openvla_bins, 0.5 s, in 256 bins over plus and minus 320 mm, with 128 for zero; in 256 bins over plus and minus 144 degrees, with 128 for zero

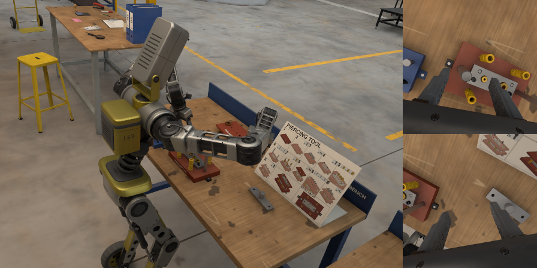R 229 81 1532, -20 74 64, 93 35 -12, 64. L -79 -33 1725, 20 76 62, 70 33 -63, 64. Base. Camera 1032, 10 -85 -51

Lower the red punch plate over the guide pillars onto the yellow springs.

130 113 183 136 143 141 148 149 102 174 125 134 125 148 128 128 128
